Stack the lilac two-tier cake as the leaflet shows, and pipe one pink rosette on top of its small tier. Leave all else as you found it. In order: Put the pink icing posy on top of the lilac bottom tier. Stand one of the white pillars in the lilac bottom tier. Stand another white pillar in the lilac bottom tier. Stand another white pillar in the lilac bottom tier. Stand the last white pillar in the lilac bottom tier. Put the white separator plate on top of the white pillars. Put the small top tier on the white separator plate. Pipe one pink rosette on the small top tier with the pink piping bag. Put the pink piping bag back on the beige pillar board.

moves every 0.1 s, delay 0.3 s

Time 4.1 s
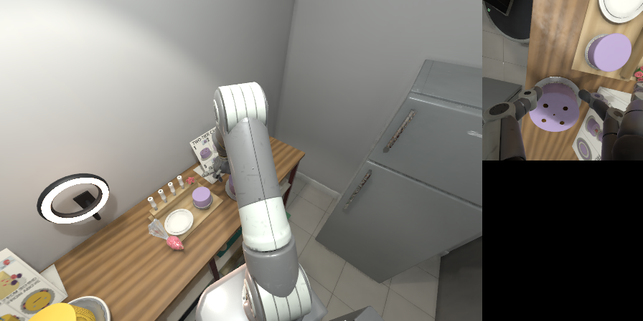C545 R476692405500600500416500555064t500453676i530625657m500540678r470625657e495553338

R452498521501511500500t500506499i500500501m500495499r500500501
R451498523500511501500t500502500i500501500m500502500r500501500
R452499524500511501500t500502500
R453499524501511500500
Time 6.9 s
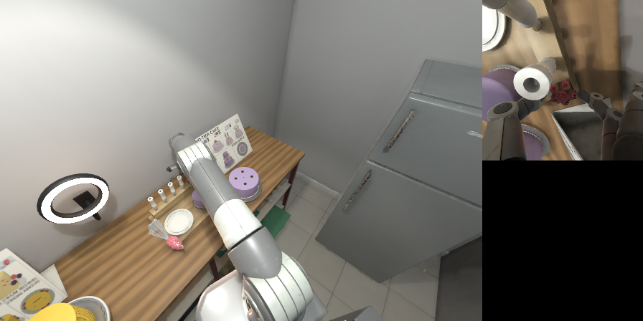C545 R423719430500600500451500587057t500459676i530625657m500539678r470625657e465605353

Rt500512500m500489500
Rt500502500m500497500
Rt500504498i500497502m500492497r500497502
Rt500508497i500493506m500486495r500493506
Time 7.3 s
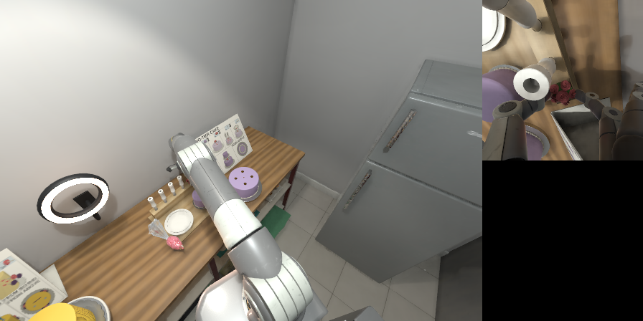C545 R423719430500600500451500587038t500468676i530625657m500530678r470625657e465605353

Rt500510497i500490508m500485495r500490508
Rt500511497i500492506m500485496r500492506
Ri500495504r500495504
Rt500511497i500498501r500498501
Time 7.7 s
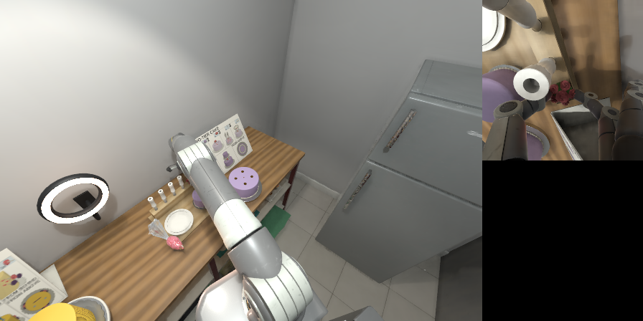C545 R423719430500600500451500587036t500468676i530615665m500528677r470615665e465605353

hold
Ri500499500r500499500
R500499500i500495503r500495503
R500493500i500493504r500493504
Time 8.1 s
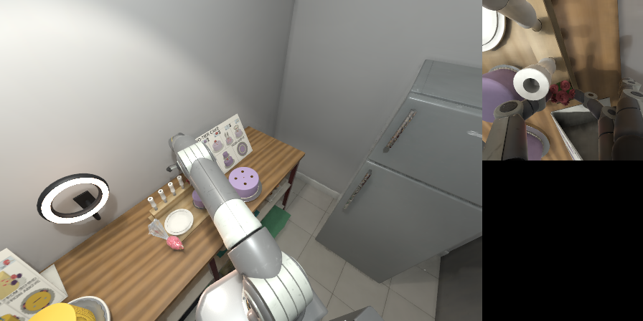C545 R423719430500600500451500587036t500469676i530608670m500528677r470608670e465605353

R500487500
R500484500
R500484500i500496502r500496502
R500480500
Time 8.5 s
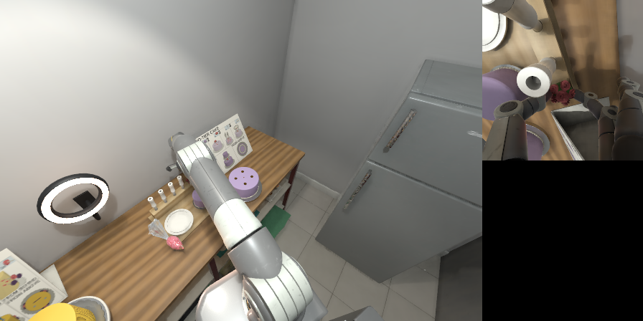C545 R423717430500600500451500587036t500469676i530602673m500528678r470602673e465603352

R501474500
R501463499i500497501r500497501
R503455497499499500500
R514457490499495500500
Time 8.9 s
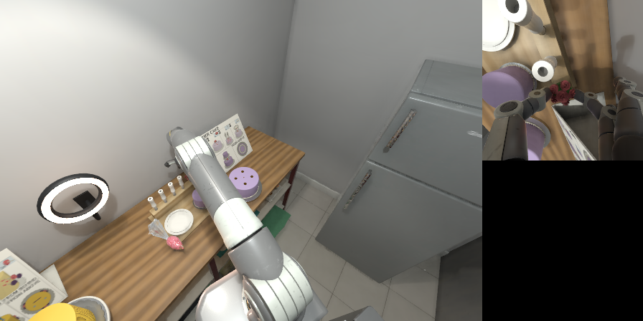C545 R423707430500600501451500587036t500469676i530599675m500528678r470599675e465597351

R527467481500491500500i500498501r500498501
R536481473500488500500
R542493469499486499500e519458483
R546500473499485499500
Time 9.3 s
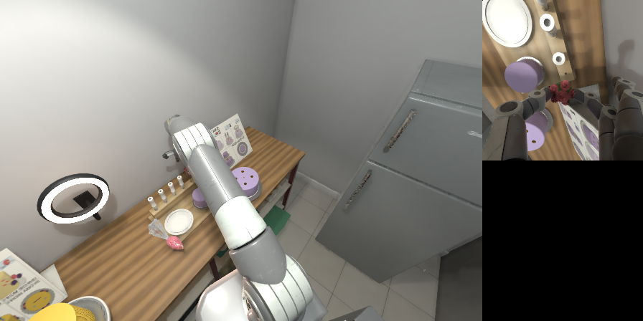C545 R429690426500600501445499583036t500469676i530596676m500528678r470596676e470578345

R548501479499485499500
R552502488499486499500
R553503498499488500500
R552503509499489500500
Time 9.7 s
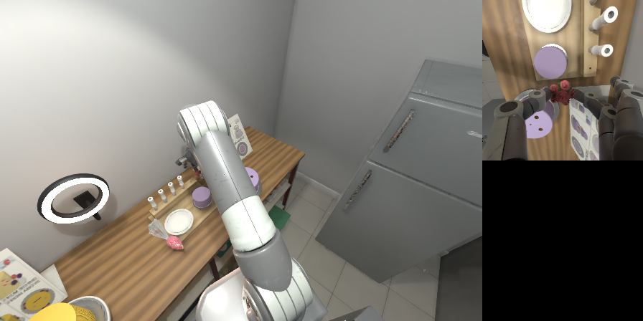C545 R446688415500600501429499571036t500469676i530595676m500528678r470595676e478565340

R550503517499490499500
R550504521499490499500
R549504523500490500500
R548504523500491500500
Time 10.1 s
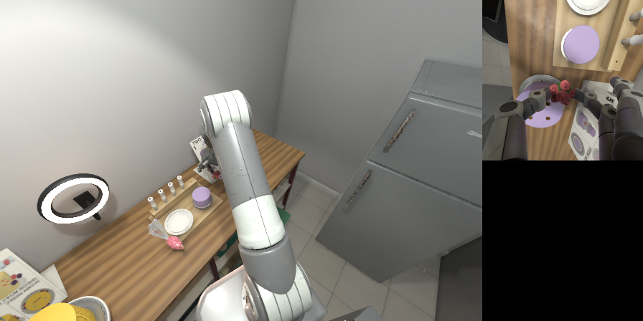C545 R472690417500600500416500554036t500469676i530595676m500528678r470595676e493559343

R547505522500491500500
R541514520500492500500
R532523515500494500500
R517524509501497499500
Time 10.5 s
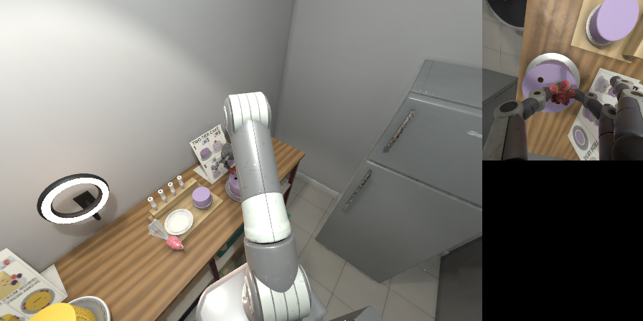C545 R494692427500600500409500541036t500469676i530595676m500528678r470595676e505563349

R505519503
R500511500501500500500
hold
hold
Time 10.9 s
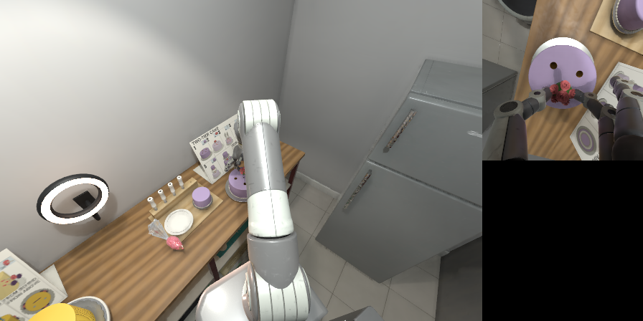C545 R503701431500600500406500535036t500469676i530595676m500528678r470595676e510570355

hold
hold
hold
R500501500
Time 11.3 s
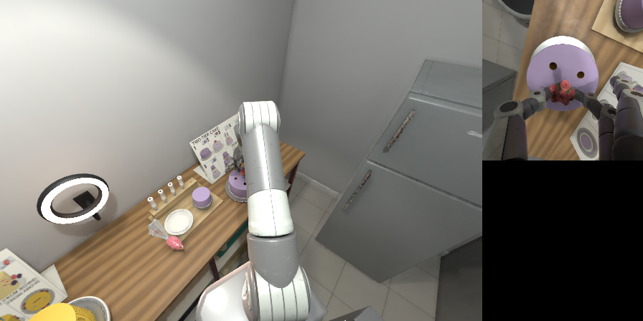C545 R503702432500600500406500535036t500469676i530595676m500528678r470595676e510571355

R499503500
R498504500
R499505500
R500505500
R500505500
